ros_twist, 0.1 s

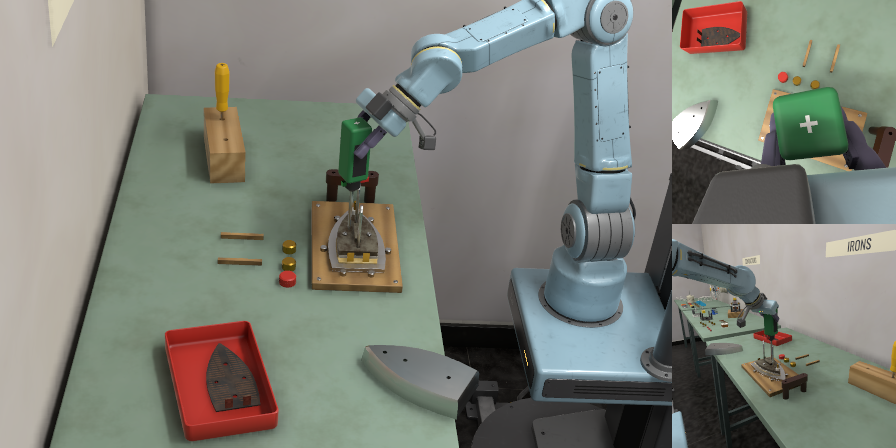R 532 84 236, 63 30 -72, 43 -90 -1, 41. Base. Camera 660 1682 1165, -5 -83 -56, -100 2 6

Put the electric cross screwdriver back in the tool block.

twist: {linear: {x: -0.130, y: -0.001, z: 0.005}, angular: {x: 0.01, y: -0.01, z: -0.03}}
gripper: {position: 0.032}
cmd_vel: {linear: {x: 0.000, y: 0.000}, angular: {z: 0.00}}
